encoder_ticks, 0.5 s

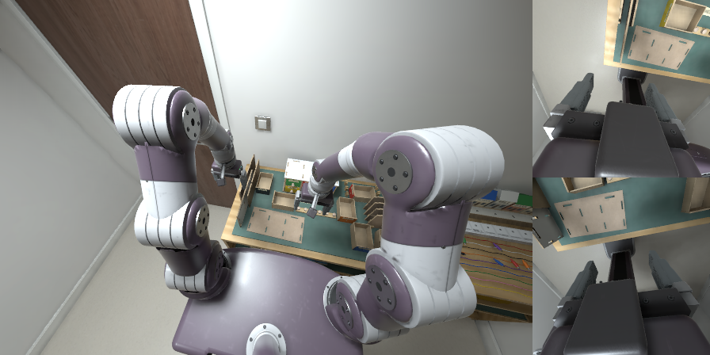R joints -20 9 18 122 0 31 20, 338 -92 365, 0 1 -100, 0 -100 -1, 94. L joints 7 16 7 122 0 35 -7, 377 223 383, 0 1 -100, 0 -100 -1, 94. Torso joints 928. Base. Camera 11 4 965, 58 12 -80, 20 -98 -1
1815,2155,2250,3436,2049,2399,2281,94,2132,2227,2131,3436,2048,2446,1964,94,928,0,0,2048

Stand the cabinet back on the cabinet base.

1816,2153,2251,3438,2049,2398,2279,94,2131,2225,2131,3438,2048,2446,1966,94,928,4,17,2048
